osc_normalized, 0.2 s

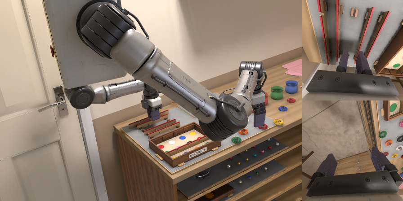R 526 -78 225, 0 0 -100, 0 100 0, 94. L 290 367 79, 0 0 -100, 21 -98 0, 24. Base. Camera -104 -1057 864, 24 87 -43, 94 -31 -11

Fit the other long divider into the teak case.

[0.000, 0.000, 0.000, 0.000, 0.000, 0.000, -1.00, -0.075, 0.263, -0.015, 0.000, 0.000, 0.000, 0.48, 0.000, 0.000, 0.000]
